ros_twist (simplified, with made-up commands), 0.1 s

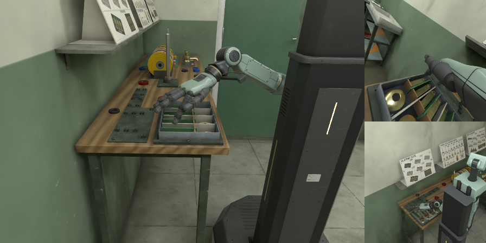R -111 444 56, -14 21 -97, -55 80 26, 10, tips 69 124 88, 29 122 150, 6 184 122, -22 173 116. Base. Camera -880 478 407, 90 -1 -43, 0 -100 2

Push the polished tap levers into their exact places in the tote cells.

twist: {linear: {x: 0.031, y: 0.028, z: -0.005}, angular: {x: -0.02, y: -0.04, z: 0.64}}
gripper: {position: 0.009}
thumb: {thumb_x: 0.000, thumb_y: 0.000, thumb_z: 0.000}
index: {index_x: 0.000, index_y: 0.000, index_z: 0.000}
middle: {middle_x: 0.000, middle_y: 0.000, middle_z: 0.000}
ring: {ring_x: 0.000, ring_y: 0.000, ring_z: 0.000}
cmd_vel: {linear: {x: 0.000, y: 0.000}, angular: {z: 0.00}}
